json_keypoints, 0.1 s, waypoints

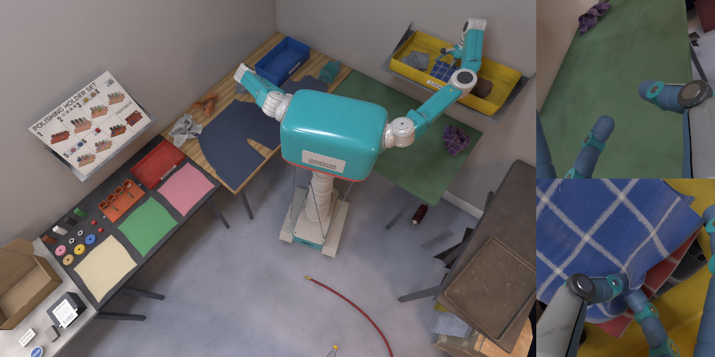R 580 -456 1224, 0 -1 -100, 94 -34 0, 0, tips 0 -6 122, 75 0 121, 0 7 122, -76 0 122. L 294 101 982, 5 -95 -32, -99 -10 13, 32, tips 0 23 123, 95 0 109, 0 -23 124, -95 0 110. Base. Camera -792 -85 2350, 40 22 -89, 35 -93 -8
{"right": {"points": [580.3, -454.2, 1344.4, 571.0, -452.2, 1224.4, 589.8, -459.0, 1224.5], "thumb": [0.0, -5.6, 122.0], "index": [75.3, 0.0, 121.5], "middle": [0.0, 7.3, 121.6], "ring": [-75.6, 0.0, 121.7]}, "left": {"points": [287.4, 214.7, 1020.8, 268.4, 98.7, 985.5, 319.5, 103.8, 978.9], "thumb": [0.0, 22.7, 123.1], "index": [95.3, 0.0, 109.4], "middle": [0.0, -22.5, 123.6], "ring": [-94.9, 0.0, 109.8]}, "base": [0.0, 0.0, 0.000]}

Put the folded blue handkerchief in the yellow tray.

{"right": {"points": [595.1, -458.3, 1342.1, 584.9, -456.6, 1222.1, 603.6, -463.6, 1222.1], "thumb": [0.0, 8.0, 113.3], "index": [75.0, 0.0, 121.6], "middle": [0.0, -12.6, 108.2], "ring": [-76.6, 0.0, 121.5]}, "left": {"points": [287.0, 214.7, 1021.3, 268.1, 98.9, 985.1, 319.3, 104.3, 978.4], "thumb": [0.0, 22.8, 123.1], "index": [96.6, 0.0, 108.6], "middle": [0.0, -22.6, 123.6], "ring": [-95.1, 0.0, 109.3]}}
